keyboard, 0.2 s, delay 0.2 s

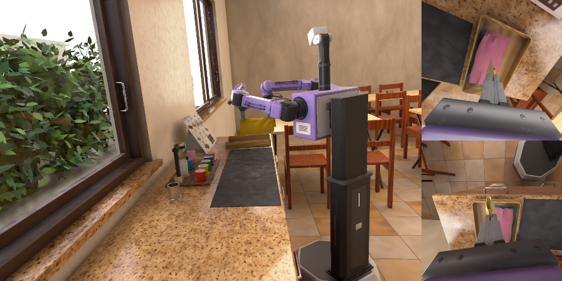R 380 344 2057, 2 99 11, 2 11 -99, 2. L 195 343 2055, 1 99 11, -1 -11 99, 2. Base. Camera 543, -2 23 97, 99 10 0

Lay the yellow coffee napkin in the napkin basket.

R> a19 f5 w20 i6 e3 x1 L> a18 f5 w30 i6 e3 x1
